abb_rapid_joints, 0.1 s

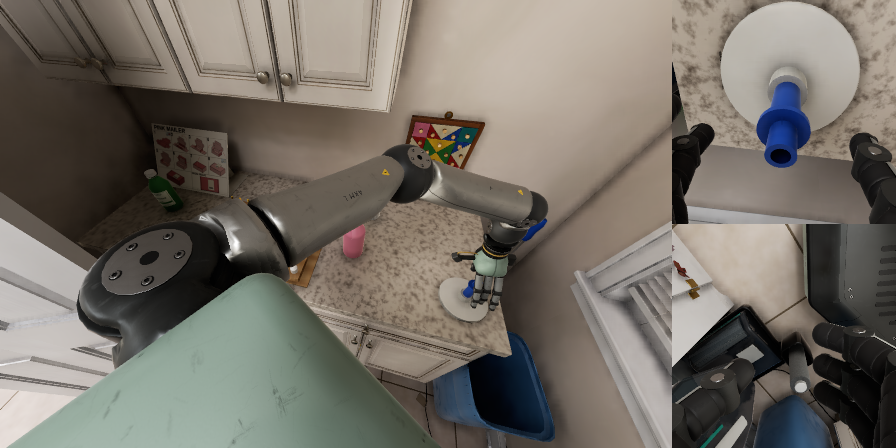R joints 12 29 -123 48 4 -17 27, 60 -327 558, -1 0 -100, 0 100 0, 40, tips 0 -30 145, 23 28 146, 0 28 146, -23 28 146. L joints 89 -1 -115 52 -60 17 0, 644 -25 1039, 4 -16 -99, 86 51 -5, 96, tips 0 57 151, 23 -75 146, 0 -57 151, -23 -74 146. Torso joints 940. Base. Head 45 48. Camera 110 53 1665, 47 47 -74, 70 -71 0
T_ROB_R: MoveAbsJ [11.8,29.2,-122.6,48.1,4.5,-17.1,26.8], vmax, fine, tool0;
T_ROB_R: g_MoveTo 39.8;
T_ROB_R: Set_thumb [0.0,-29.9,144.8];
T_ROB_R: Set_index [23.0,27.6,146.4];
T_ROB_R: Set_middle [0.0,27.6,146.4];
T_ROB_R: Set_ring [-23.0,27.6,146.4];
T_ROB_L: MoveAbsJ [88.7,-1.2,-115.1,51.6,-59.5,17.4,-0.4], vmax, fine, tool0;
T_ROB_L: g_MoveTo 96.1;
T_ROB_L: Set_thumb [0.0,56.8,150.6];
T_ROB_L: Set_index [23.0,-74.6,146.4];
T_ROB_L: Set_middle [0.0,-57.0,151.5];
T_ROB_L: Set_ring [-23.0,-74.4,146.4];
Set_torso [940.1];
Set_base [0.0,0.0,0.0];
Set_head [44.7,48.0];

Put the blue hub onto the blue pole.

T_ROB_R: g_MoveTo 40.1;
T_ROB_R: Set_thumb [0.0,-29.8,144.9];
T_ROB_R: Set_index [23.0,27.9,146.5];
T_ROB_R: Set_middle [0.0,27.9,146.5];
T_ROB_R: Set_ring [-23.0,27.9,146.5];
T_ROB_L: MoveAbsJ [88.7,-1.1,-115.0,51.8,-59.5,17.3,-0.4], vmax, fine, tool0;
T_ROB_L: g_MoveTo 126.1;
T_ROB_L: Set_thumb [0.0,74.4,145.0];
T_ROB_L: Set_index [23.0,-74.0,146.7];
T_ROB_L: Set_middle [0.0,-73.3,146.8];
T_ROB_L: Set_ring [-23.0,-73.8,146.7];
Set_base [0.1,0.0,0.0];
Set_head [44.6,48.0];
